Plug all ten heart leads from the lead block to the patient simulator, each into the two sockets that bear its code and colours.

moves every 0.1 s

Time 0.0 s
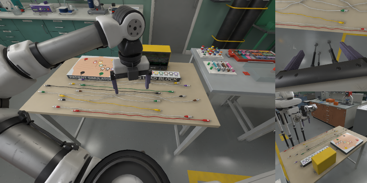C547 R495583325500600500598500522110e420543278

hold
R500497500
R500490500e500491500
R500481500e500482500
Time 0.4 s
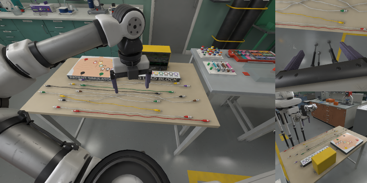C547 R495582325500600500598500522110e421544277

R500475500e500475500
R500473500e501475500
R500475500e501477500
R500479500e500479500
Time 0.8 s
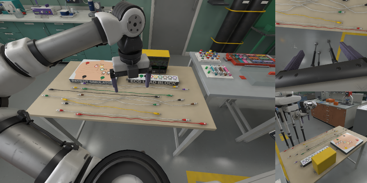C547 R495581325500600500598500522110e421543278

R500485500e499481500
Re499489501
hold
hold
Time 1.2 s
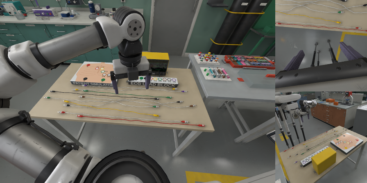C547 R495583325500600500598500522110e420543278

hold
hold
hold
B502502500
B506508500
